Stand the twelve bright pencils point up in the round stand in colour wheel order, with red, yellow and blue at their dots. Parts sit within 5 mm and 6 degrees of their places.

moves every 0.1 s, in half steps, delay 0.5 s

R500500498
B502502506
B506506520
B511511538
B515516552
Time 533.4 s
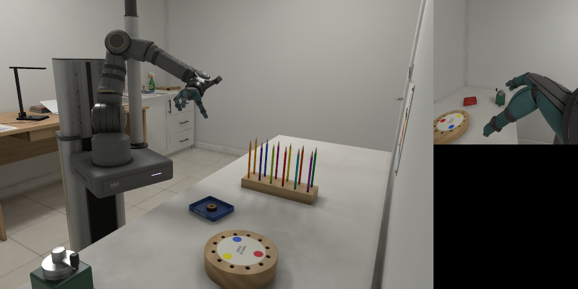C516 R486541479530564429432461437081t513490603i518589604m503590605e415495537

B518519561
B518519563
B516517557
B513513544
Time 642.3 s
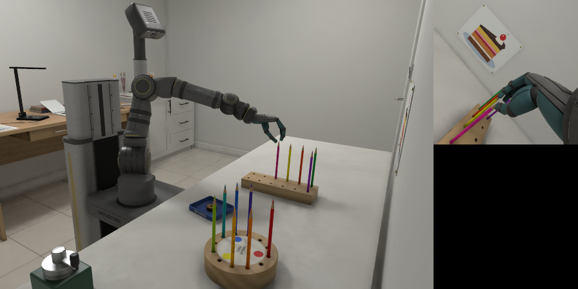C516 R559573515546587482582451469007t513529605i520548606m506549605e438533538

hold
Rt500503499i499498500m500498500
Rt500505499m499497500
Ri499497499m499497499
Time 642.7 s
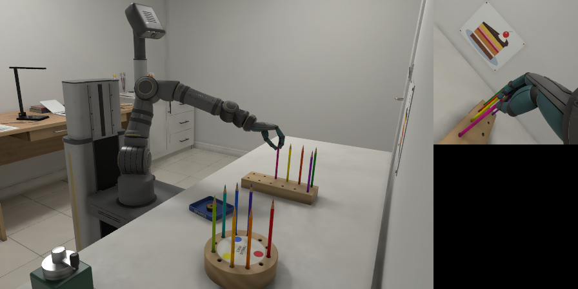C516 R558578515546587482582451469004t513531604i520546605m506548605e439534540

hold
Ri500497499m500497499
hold
hold
R502490498504500511500t500504499
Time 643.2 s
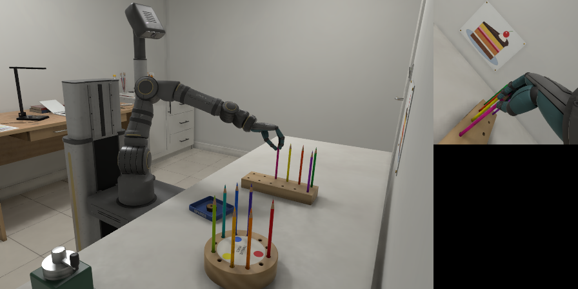C516 R558578515546587482582451469002t513532604i520546605m505547605e439534540

R505476495510500525500
R507454493514500534500t500503499
R505438493516500536500
R500432498513498528500
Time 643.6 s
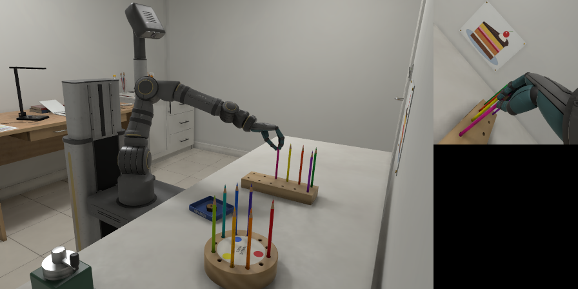C516 R558578515546587482582451469001t513532604i520544605m505547605e439534540

R498442502509496519500
R498460502
R500480500503498506500
hold
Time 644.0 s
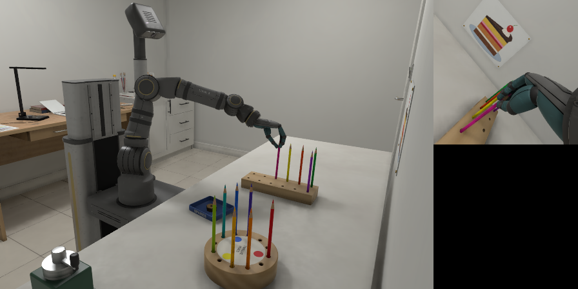C516 R559574515532594487588466466000t513533604i520544605m505547605e442531528

hold
hold
hold
R497496484
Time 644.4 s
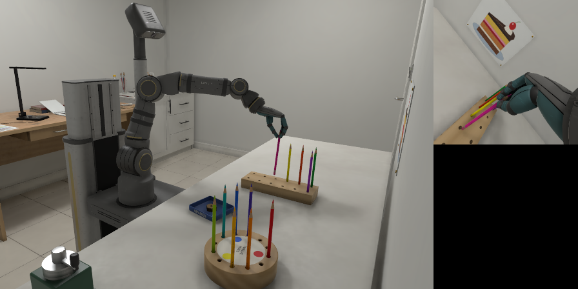C516 R559566515524597491591474466000t513533604i520544605m505547605e444531527

R492492469500502498500
R485486440497504494500
R477482413494508487500
R470482386490512479500
R465484368487516472500e441490395
